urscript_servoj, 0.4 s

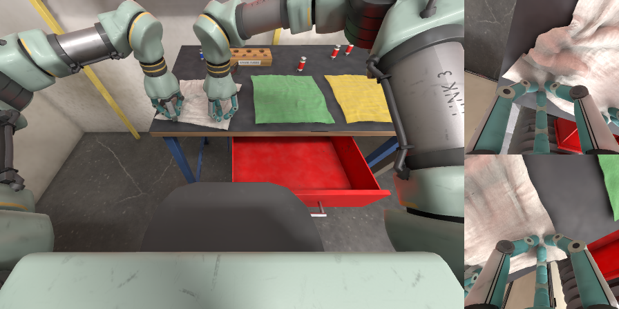R joints 116 2 -118 82 -83 82 20, 521 33 815, 1 1 -100, -91 -41 -1, 11, tips 0 -13 147, 12 6 146, -12 7 146. L joints 99 39 -91 98 -121 114 -13, 525 194 815, 1 0 -100, 81 -59 1, 11, tips 0 14 147, 11 -8 146, -11 -7 146. Torso joints 163. Base. Head 0 55. Camera 112 -2 1188, 56 0 -83, 0 -100 0
servoj([2.0291, 0.0370, -2.0568, 1.4281, -1.4552, 1.4352, 0.3506]) # right
rq_move(234) # right
set_thumb([0.000, -0.013, 0.147]) # right
set_index([0.012, 0.006, 0.146]) # right
set_middle([-0.012, 0.007, 0.146]) # right
servoj([1.7288, 0.6720, -1.5835, 1.7149, -2.1131, 1.9881, -0.2355]) # left
rq_move(235) # left
set_thumb([0.000, 0.014, 0.147]) # left
set_index([0.011, -0.008, 0.146]) # left
set_middle([-0.011, -0.007, 0.146]) # left
set_torso([0.163])
set_base([0.000, 0.000, 0.0000])
set_head([-0.0016, 0.9609])

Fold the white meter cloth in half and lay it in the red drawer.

servoj([2.0391, 0.0632, -2.0546, 1.5013, -1.4621, 1.4240, 0.3505]) # right
rq_move(233) # right
set_thumb([0.000, -0.012, 0.146]) # right
set_index([0.014, 0.009, 0.147]) # right
set_middle([-0.013, 0.007, 0.146]) # right
servoj([1.7140, 0.6877, -1.5591, 1.8087, -2.1141, 2.0026, -0.1142]) # left
rq_move(230) # left
set_index([0.010, -0.009, 0.146]) # left
set_middle([-0.014, -0.009, 0.148]) # left
